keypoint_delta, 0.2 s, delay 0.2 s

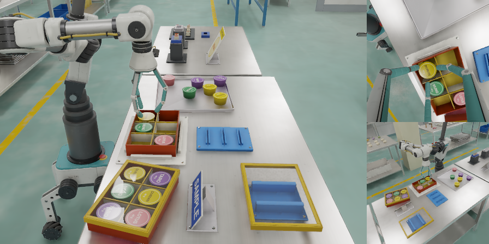R -125 533 1004, 0 100 0, 58 0 -81, 54, tips 0 -34 200, 29 17 200, -29 16 199. Base. Camera 598, 0 50 87, 100 1 0

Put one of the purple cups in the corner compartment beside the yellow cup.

R527470551511500511493500490t500499500i501500500m499501500 B500500500
